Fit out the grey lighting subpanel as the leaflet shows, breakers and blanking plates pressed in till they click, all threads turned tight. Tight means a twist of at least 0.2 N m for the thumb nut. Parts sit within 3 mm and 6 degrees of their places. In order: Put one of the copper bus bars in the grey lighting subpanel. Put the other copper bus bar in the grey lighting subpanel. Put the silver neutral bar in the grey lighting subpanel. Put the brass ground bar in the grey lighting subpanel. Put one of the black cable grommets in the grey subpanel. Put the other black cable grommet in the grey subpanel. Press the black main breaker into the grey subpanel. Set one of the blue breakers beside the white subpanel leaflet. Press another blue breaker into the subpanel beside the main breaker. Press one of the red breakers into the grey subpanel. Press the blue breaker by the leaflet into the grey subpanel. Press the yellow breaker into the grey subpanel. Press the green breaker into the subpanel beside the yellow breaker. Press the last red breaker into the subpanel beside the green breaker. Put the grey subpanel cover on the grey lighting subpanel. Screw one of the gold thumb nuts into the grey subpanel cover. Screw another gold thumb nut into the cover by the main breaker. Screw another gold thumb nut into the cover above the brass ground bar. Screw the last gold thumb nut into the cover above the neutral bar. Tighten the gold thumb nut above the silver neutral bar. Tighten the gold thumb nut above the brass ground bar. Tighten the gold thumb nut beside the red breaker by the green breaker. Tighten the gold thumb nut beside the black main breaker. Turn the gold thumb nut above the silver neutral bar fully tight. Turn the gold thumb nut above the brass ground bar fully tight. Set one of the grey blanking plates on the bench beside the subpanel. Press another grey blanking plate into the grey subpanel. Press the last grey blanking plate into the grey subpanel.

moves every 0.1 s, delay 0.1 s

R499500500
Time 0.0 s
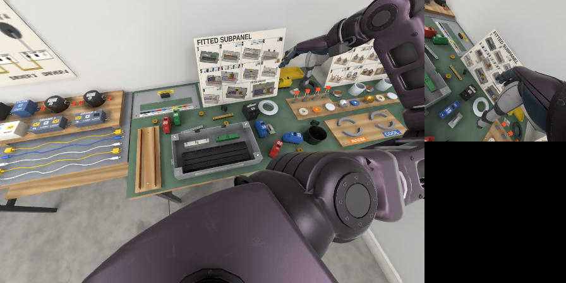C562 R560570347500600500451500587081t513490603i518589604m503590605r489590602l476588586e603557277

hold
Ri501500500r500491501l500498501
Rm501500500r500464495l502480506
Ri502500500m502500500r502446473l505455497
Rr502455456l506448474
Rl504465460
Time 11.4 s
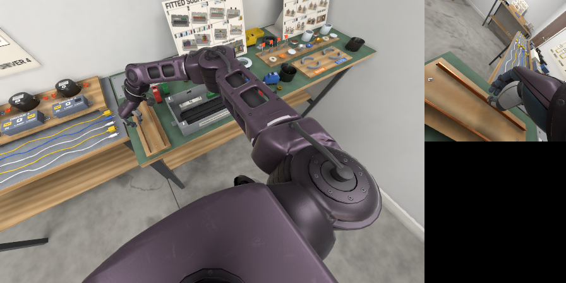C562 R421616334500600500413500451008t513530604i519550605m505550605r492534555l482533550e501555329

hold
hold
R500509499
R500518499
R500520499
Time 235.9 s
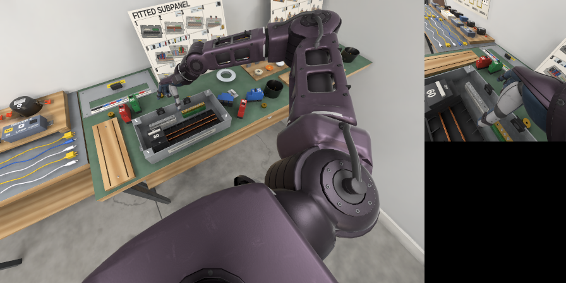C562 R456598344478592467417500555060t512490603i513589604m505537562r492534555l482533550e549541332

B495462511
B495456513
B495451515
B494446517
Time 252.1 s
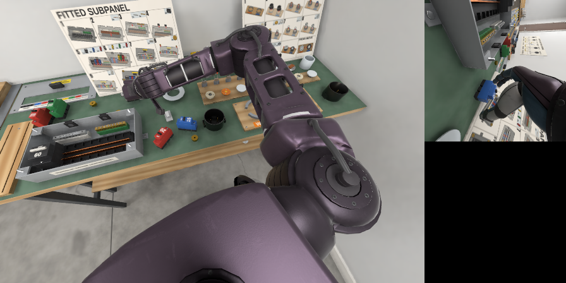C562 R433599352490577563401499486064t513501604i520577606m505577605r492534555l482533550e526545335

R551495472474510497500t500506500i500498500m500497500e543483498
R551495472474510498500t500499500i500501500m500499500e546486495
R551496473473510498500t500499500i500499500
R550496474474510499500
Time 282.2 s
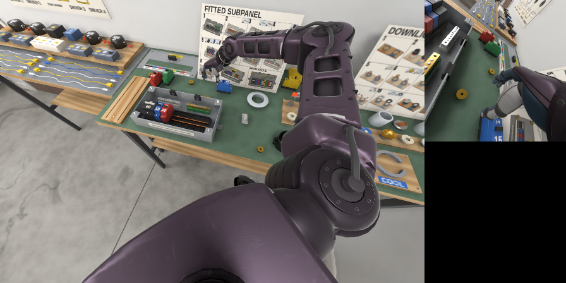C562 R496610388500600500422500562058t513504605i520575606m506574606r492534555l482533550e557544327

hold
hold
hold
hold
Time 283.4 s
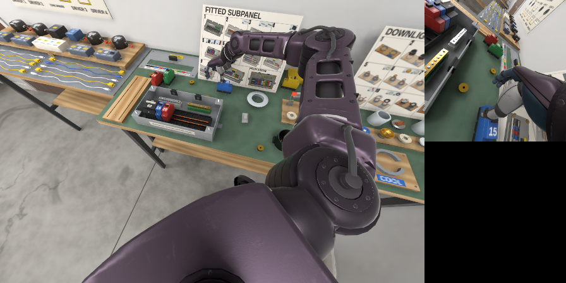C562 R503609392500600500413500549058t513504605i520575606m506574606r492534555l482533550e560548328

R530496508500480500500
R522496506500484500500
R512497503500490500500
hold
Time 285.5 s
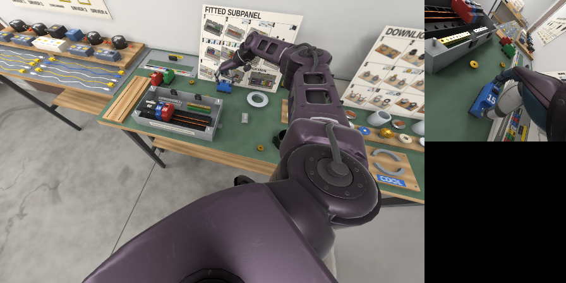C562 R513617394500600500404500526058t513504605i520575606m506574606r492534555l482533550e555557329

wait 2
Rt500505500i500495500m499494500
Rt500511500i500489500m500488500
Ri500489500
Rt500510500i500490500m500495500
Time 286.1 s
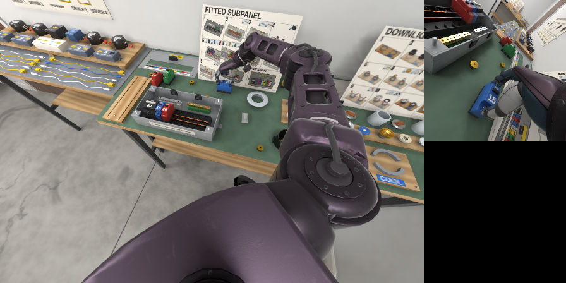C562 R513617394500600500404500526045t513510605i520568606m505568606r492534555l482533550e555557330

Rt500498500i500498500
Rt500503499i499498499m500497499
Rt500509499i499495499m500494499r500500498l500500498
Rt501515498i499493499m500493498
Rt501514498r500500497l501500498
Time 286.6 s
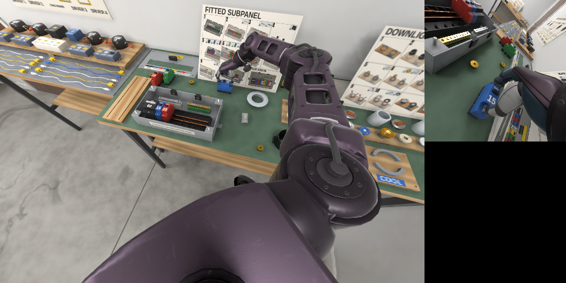C562 R513617394500600500404500526040t513512605i520564605m506565605r492534553l482533548e555557330

Rt501515498i499492499m499492498l501501498
R499498499r500500498
R499489499r500500498l500500498
R499477499i500492499r500500498l500500498e505486499
R498461498501501500500e510477498
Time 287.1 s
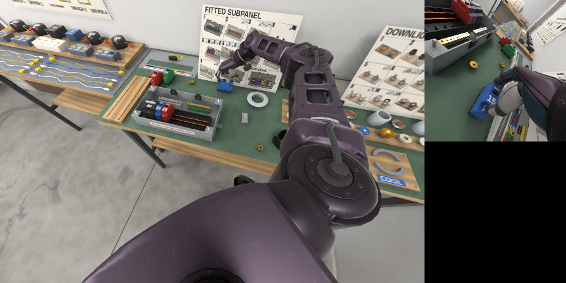C562 R513613394500600500404500526040t513512605i520564605m505564605r492534551l482534546e556554329

R496452495501503500500r500500498l500500498
R485454486500512499500
R474463477499522499500
R465479470500528500500r499501498l500501499
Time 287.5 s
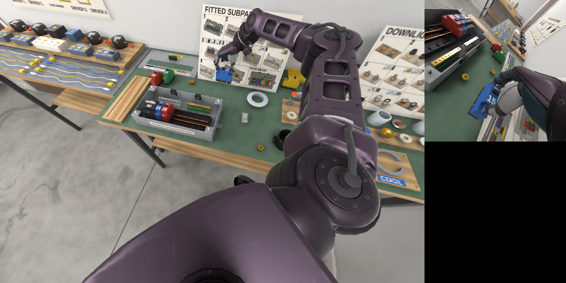C562 R508596390501600500409501541040t513512605i520564606m505564605r492534549l482534544e563544326

R462491468500529501500
R461498466500530501500
R461499467499530501500
R461499467500531501500
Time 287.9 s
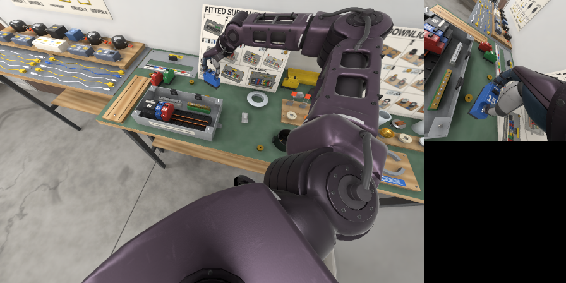C562 R493595377501600500433501574040t513512605i520564606m505564605r491535547l482535543e564537326

R460499467500532501500r500501499
R459499467501533501500
R459499467500533501500e450489514
R460499467500533500500e439482511
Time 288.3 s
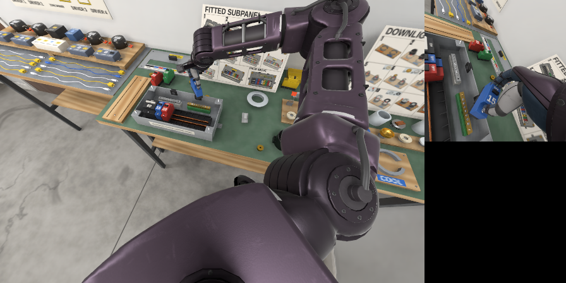C562 R477595365500600500471500596040t513512605i520564606m505564605r491535547l482535543e549534331

R460499467500533500500e430474505
R461501467500532500500e424472497
R462505468500531500500e423474489
R472516475500523500500e436485487
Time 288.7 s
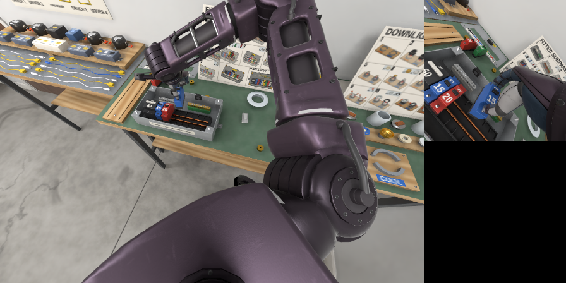C562 R461596352500600500515500599040t513512605i520564606m505564605r491535547l482535543e520524331

R485527486500513500500e455496489
R496528495e476505495
R500521498e488508499
R500511499500500500500
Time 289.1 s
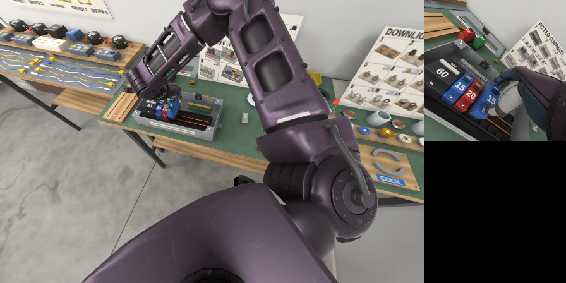C562 R458606349500600500527500596040t513512605i520564606m505564605r491535547l482535543e507524328

hold
R499499498
hold
hold
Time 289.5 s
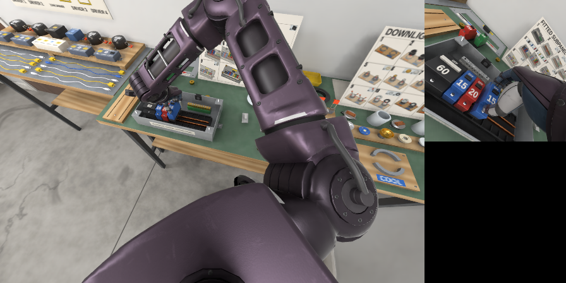C562 R458607349500600500527500596040t513512605i520564606m505564605r491535547l482535543e507525328

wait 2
R498502499500501501500t500514498m500493499r500501500
R496505500
R496507500
R498506499501500501500
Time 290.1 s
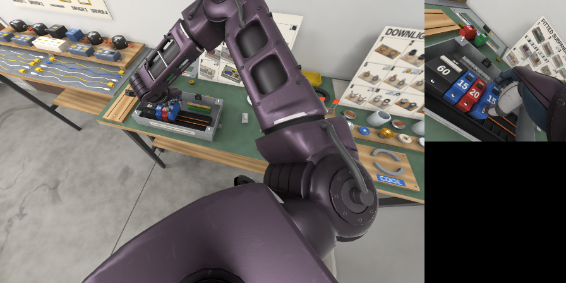C562 R457609349499600500527501596040t512512605i520564606m505564606r491536547l482535543e506526329

R500506498
R500505498
R500503499
hold
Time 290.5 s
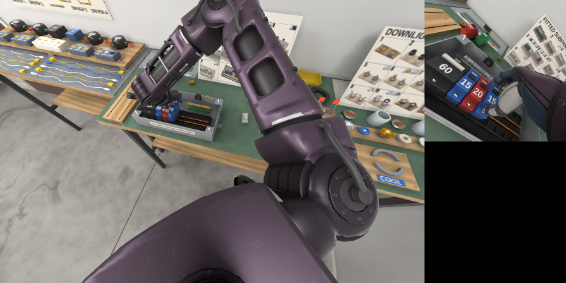C562 R456611350498600501528500596040t512512605i520564605m505564606r491536547l482535543e506528329

hold
R499499499
R499496499
R500492499
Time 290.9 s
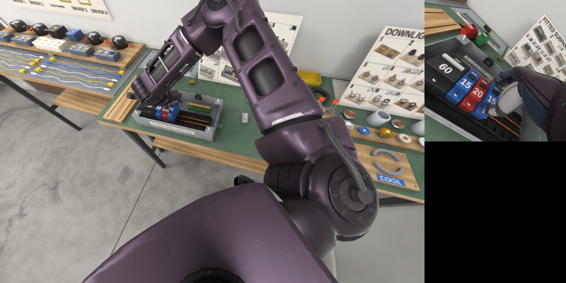C562 R456610349498600501527500596040t512512605i520564605m505564606r491536547l482535543e506527329

R500490498
R500492498
hold
hold
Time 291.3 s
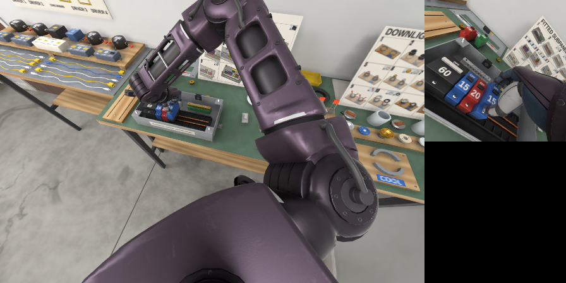C562 R456608349498600500527500596040t512512605i520564606m505564606r491536547l482535543e507526329

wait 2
R499501498500501498500t502515498i499493499m500493498
R499503499499501497500
R499505499
R500505499500500499500
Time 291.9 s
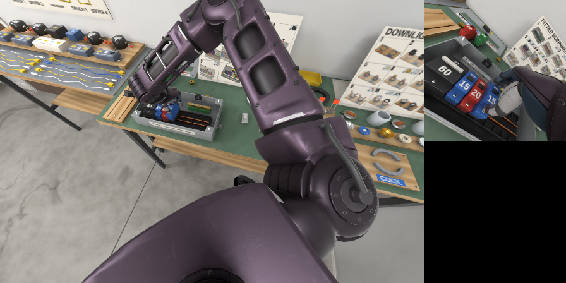C562 R456609349501600499528500596040t513512605i520564606m505564606r491536547l482535543e505527329

R500506498
R500506498
hold
hold
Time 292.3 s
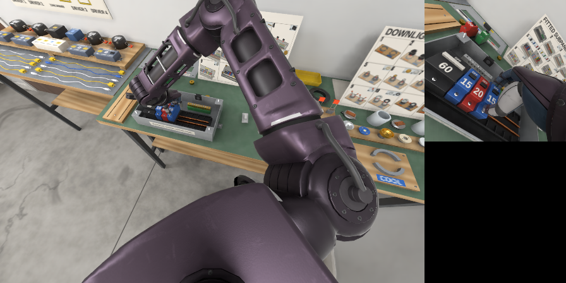C562 R457612349501600500528500596040t513512605i520564606m505564606r491536547l482535543e505529329

R499499499
hold
hold
R500502498t501522495i499489498m500490497
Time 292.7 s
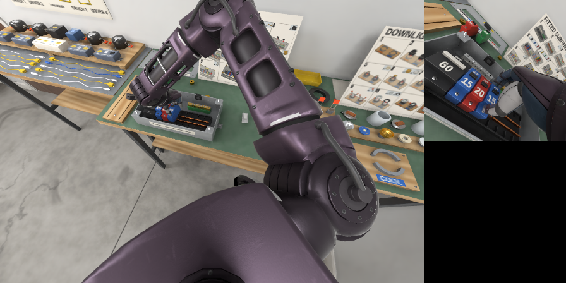C562 R456612349501600500528500596040t513512605i520564606m505564606r491536547l482535543e505529329

R500504498t502525494i499488498m500488497
R500505499t502526493i499486497m500487496
R499506499
R499508499t502526494
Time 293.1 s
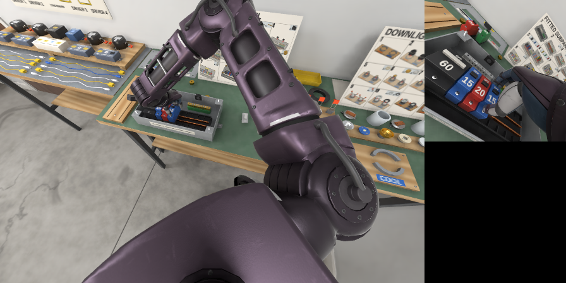C562 R456613350501600500528500596039t513512604i520563605m506564605r491536547l482535543e504530329

R499509499
Re496503499
hold
R499505499
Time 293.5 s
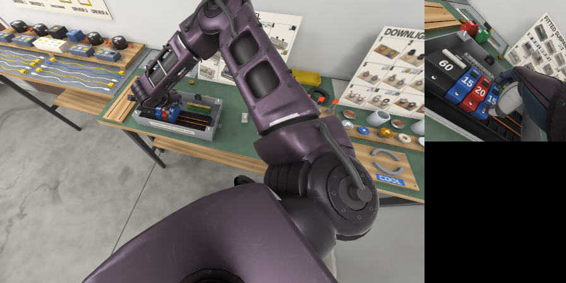C562 R456613350501600500529499596039t512512604i520563605m506563605r491536547l482535543e503529329

R499501499
R499498499
R499495499
hold
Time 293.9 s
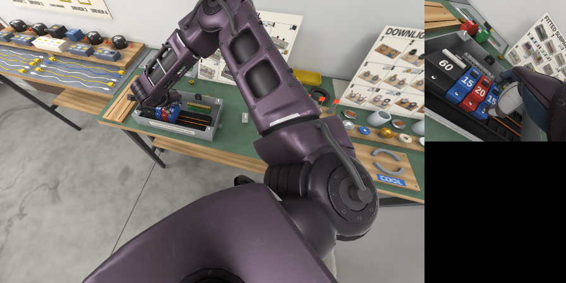C562 R457612349501600500528500596039t512512604i520563605m506563605r491536547l482535543e504529329

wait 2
Rt501514498i499494499m499494499
Rt500499500i500499500m500499500
Rt500498500i500502500m500502500
R499497498t500496500i500504500m501504500
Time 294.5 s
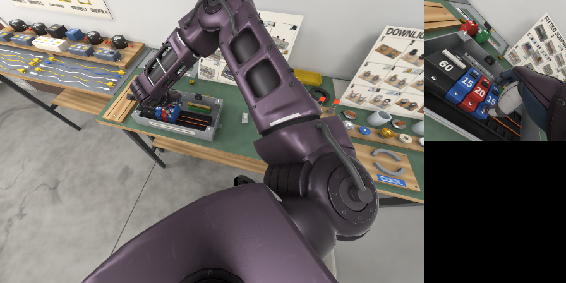C562 R456612349501600500528500596042t512509605i520564605m506564606r491536547l482535543e504528328

Rt501492499i500511499m500511499r500500501l500500501
Ri500510500r500500503l500499503
Rt500496500r500498504
Rm499502500r500498506l501499505
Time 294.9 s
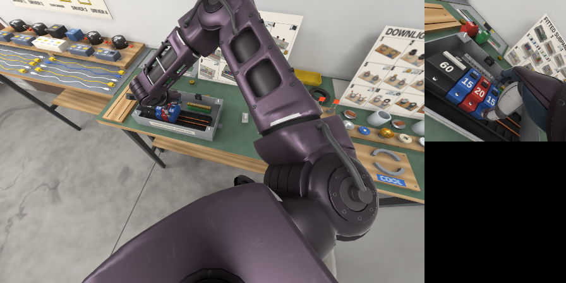C562 R456612349501600500528500596059t513503604i520574605m506574605r492536550l482534545e504528329

hold
Rt500501500r500499504l500499503
R501494499r500500502
R502482500500499500500l500500501
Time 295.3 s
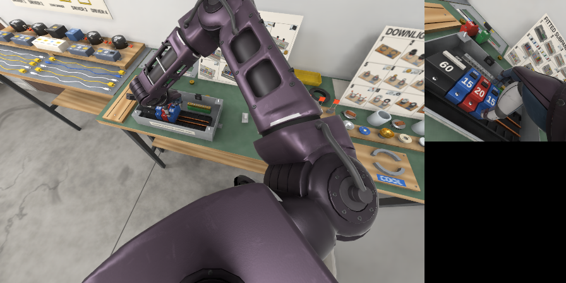C562 R457611349501600500528500596059t512503604i520575605m505575605r492534555l482533549e505528329

R514477505501494499500
R534483513501486497500e538480504
R551492520501479496500
R558498523501476496500e573500508
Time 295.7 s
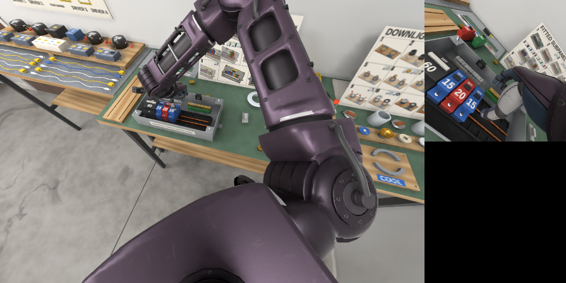C562 R468605355504600501511498599059t512504604i520575605m505575605r492534555l482533550e519521330

R559500522502475496500e587519506
R560501523502475496500e594532498
R560501523503475496500e592537486
R561500524504475496500e587541475
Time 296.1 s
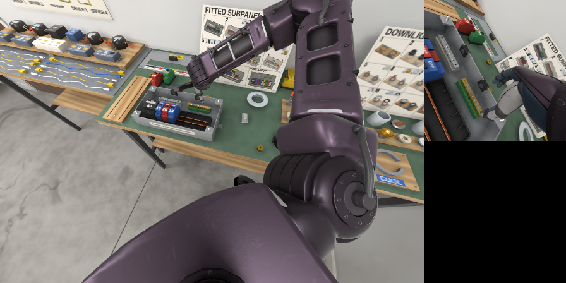C562 R492605364508599506476496597059t512504604i520575605m505575605r492534555l482533550e554531329

R560500523504475497500e578539466
R561500524504476497500e566531461
R561501523504476497500
R559501523504475497500
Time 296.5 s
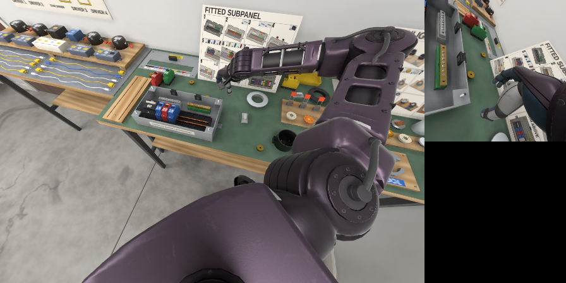C562 R517605374509599514445493583059t512504604i520575605m505575605r492534555l482533550e581544315

R552503520504478498500
R540509516504483499500
R526513510503489499500
R512509505
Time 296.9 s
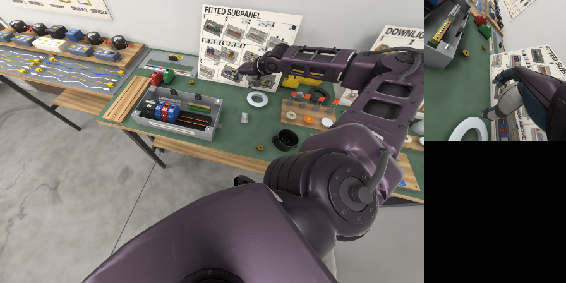C562 R534608381506598520426491567059t512504604i520575605m505575605r492534555l482533550e587547307

hold
hold
hold
hold
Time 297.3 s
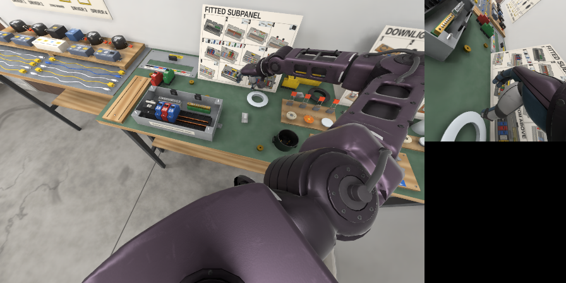C562 R535609381506598521426491566059t512504604i520575605m505575605r492534555l482533550e588547307

hold
R498500499
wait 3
B499497500
B496488500
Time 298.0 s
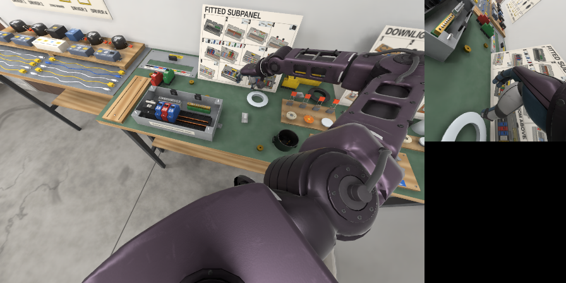C562 R534609381506598521426491566059t512504604i520575605m505575605r492534555l482533550e588547308

B492475500
B488463500
B486456500
B486455500
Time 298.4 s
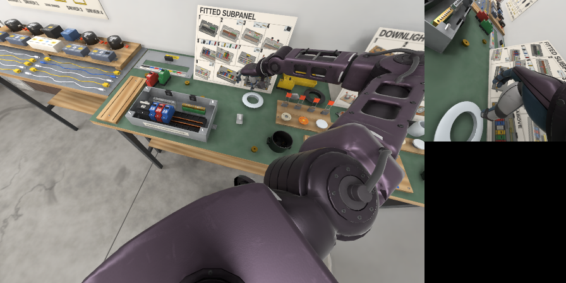C562 R535609381507598521426491566059t512504604i520575605m505575605r492534555l482533550e591547308

B487460500
B490470500
B495485500
hold
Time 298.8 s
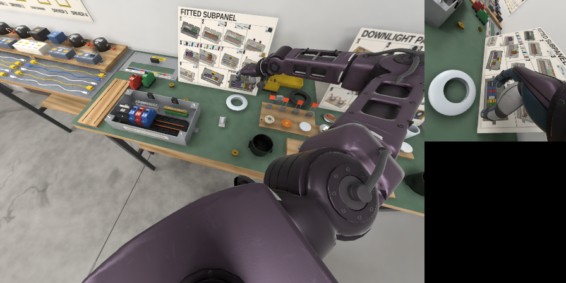C562 R534609381506598520426491566059t512504604i520575605m505575605r492534555l482533550e586547307

hold
hold
hold
hold
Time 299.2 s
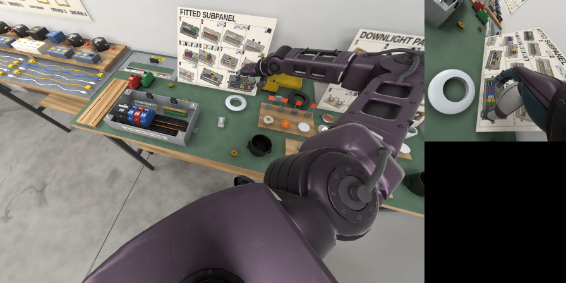C562 R535609381507598521425491566059t512504604i520575605m505575605r492534555l482533550e588547308

hold
hold
R499489499
R503480501500499500500
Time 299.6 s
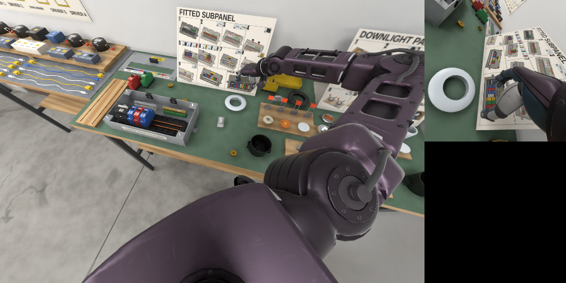C562 R535609381507598520426491566059t512504604i520575605m505575605r492534555l482533550e588547307

R517478506501494500500
R533484511502490499500
R546490516502486499500
R552494518503484499500
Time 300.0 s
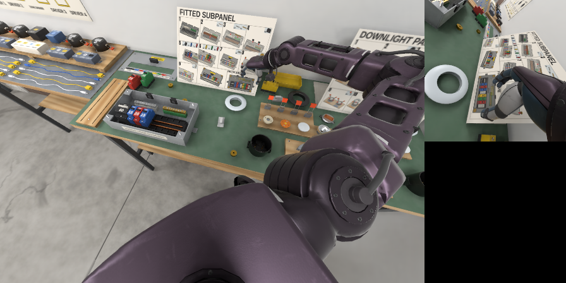C562 R544602384505597522420491559059t512504604i520575605m505575605r492534555l482533550e590547305

R554496519503483500500
R552498519504484500500
R539505515503487500500
R526513510503491500500
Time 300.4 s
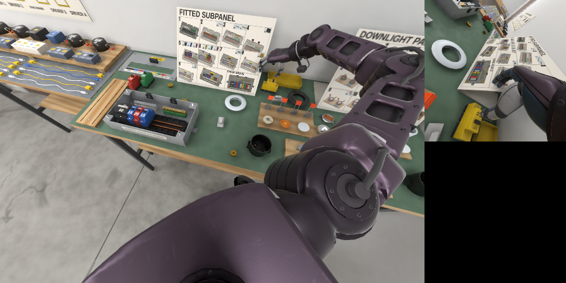C562 R565601392499596527409488539059t512504604i520575605m505575605r492534555l482533550e585547310

R512516505
R504514501
R500508499
hold
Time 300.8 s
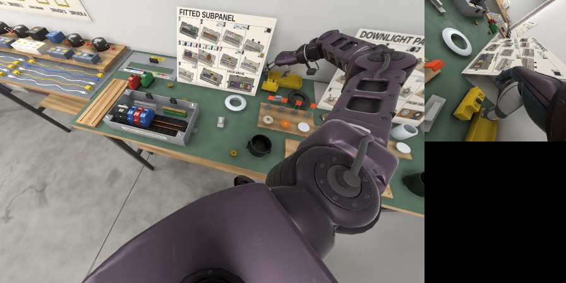C562 R570607394497596528407488534059t512504604i520575605m505575605r492534555l482533550e582550313

hold
hold
hold
R500511499
R500522499
